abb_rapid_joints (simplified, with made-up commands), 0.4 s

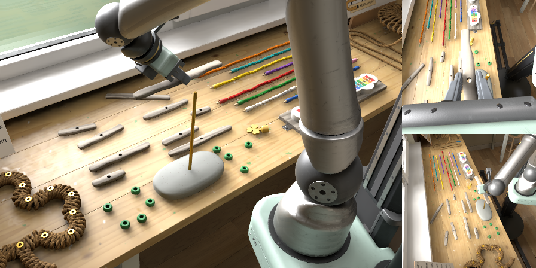R joints 38 13 -2 115 -38 78 -47, 233 -334 1063, -62 -28 -73, -41 91 0, 24. Torso joints 503. Base. Camera 449 481 1617, -24 -72 -65, -96 26 7
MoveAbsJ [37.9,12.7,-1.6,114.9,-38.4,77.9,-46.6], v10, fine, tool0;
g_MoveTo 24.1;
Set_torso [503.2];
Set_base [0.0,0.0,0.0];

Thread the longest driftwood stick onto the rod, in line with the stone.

MoveAbsJ [37.3,9.5,-1.5,119.6,-38.3,77.1,-45.2], v80, fine, tool0;
g_MoveTo 0.2;
Set_base [-0.2,-0.1,0.0];
